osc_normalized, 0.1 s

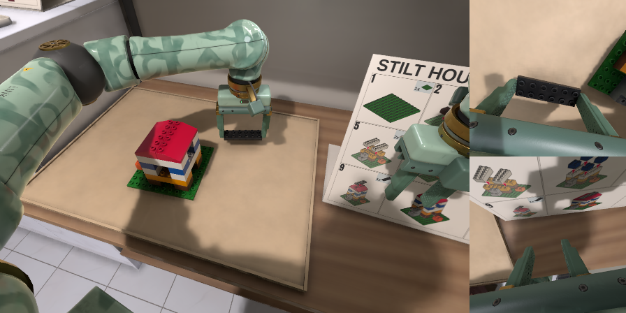R 497 -126 131, -1 0 -100, 23 -97 0, 43. L 584 211 58, 1 0 -100, -46 89 0, 95. Base. Head 27 48. Camera 195 36 441, 59 30 -74, 45 -89 0

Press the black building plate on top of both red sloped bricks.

[0.000, 0.000, 0.000, 0.000, 0.000, 0.000, 0.21, -0.119, -0.041, 0.104, 0.002, -0.004, 0.180, -0.54, 0.000, 0.000, 0.000, 0.000, 0.000]
